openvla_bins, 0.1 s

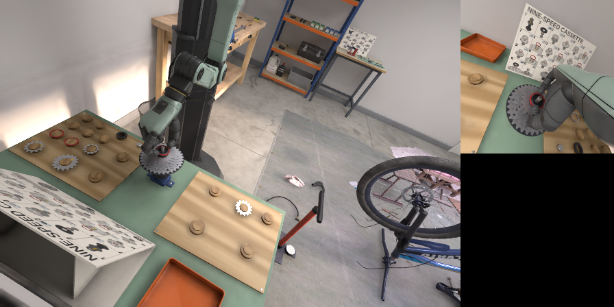R -210 -6 660, -15 77 62, -58 43 -69, 19, tips 22 29 128, 23 82 130, 8 53 81, -13 49 73. Base. Camera 637, 26 -68 -68

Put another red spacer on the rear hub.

127 129 129 128 128 128 36 128 128 128 128 128 128 128 128 128 128 128 128 128 128 128
